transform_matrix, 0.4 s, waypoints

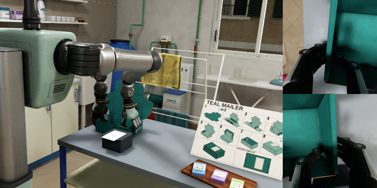R 591 -150 41, 14 -8 -99, -1 -100 8, 30, tips 0 -24 146, 23 22 147, 0 23 147, -23 23 147. L 591 66 36, 13 9 -99, 1 -100 -8, 3, tips 0 10 143, 23 -11 146, 0 -11 145, -23 -12 145. Base. Camera -708 -869 639, 86 44 -25, 47 -88 5
right matrix: 0.991 -0.007 0.136 0.591 0.005 -0.996 -0.084 -0.150 0.136 0.083 -0.987 0.041; gripper: 0.030; thumb: 0.000 -0.024 0.146; index: 0.023 0.022 0.147; middle: 0.000 0.023 0.147; ring: -0.023 0.023 0.147
left matrix: 0.991 0.014 0.130 0.591 0.003 -0.996 0.085 0.066 0.130 -0.084 -0.988 0.036; gripper: 0.003; thumb: 0.000 0.010 0.143; index: 0.023 -0.011 0.146; middle: 0.000 -0.011 0.145; ring: -0.023 -0.012 0.145
base: 0.000 0.000 0.000

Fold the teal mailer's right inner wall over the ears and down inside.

right matrix: 0.990 -0.007 0.139 0.590 0.004 -0.997 -0.078 -0.157 0.139 0.077 -0.987 0.039; gripper: 0.021; thumb: 0.000 -0.021 0.145; index: 0.023 0.015 0.147; middle: 0.000 0.016 0.147; ring: -0.023 0.016 0.147
left matrix: 0.992 0.008 0.127 0.590 -0.003 -0.996 0.084 0.064 0.127 -0.083 -0.988 0.033; gripper: 0.000; thumb: 0.000 -0.006 0.136; index: 0.023 0.002 0.140; middle: 0.000 0.003 0.138; ring: -0.023 -0.001 0.141
